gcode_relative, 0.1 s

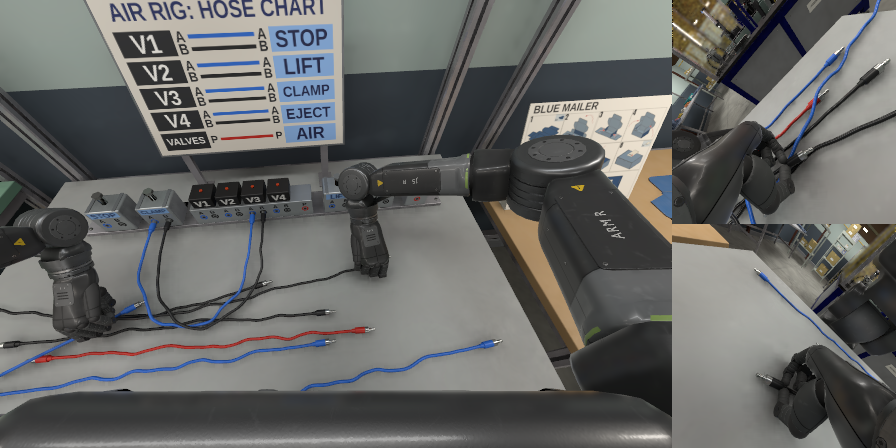R 347 -87 855, 0 0 -100, -97 -25 0, 0, tips 18 37 105, 20 54 106, 6 44 72, -10 40 64, -21 39 58. L 212 481 869, 0 -9 -100, 100 6 0, 0, tips 18 -36 107, 19 -54 109, 6 -44 74, -10 -40 66, -21 -39 59. Base. Head 0 54. Camera 69 3 1426, 58 0 -82, 0 -100 0

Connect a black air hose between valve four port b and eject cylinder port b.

T1 G91 G1 X0.5 Y0.0 Z6.4
T1 M100 (index) 0.1 -1.0 0.5
T1 M100 (middle) 0.0 0.1 -1.6
T1 M100 (ring) 0.0 0.0 -1.3
T2 G91 G1 X0.4 Y0.0 Z6.9 A0.0 B0.0 C0.0 S0.4
T2 M100 (little) -0.6 0.0 -1.3
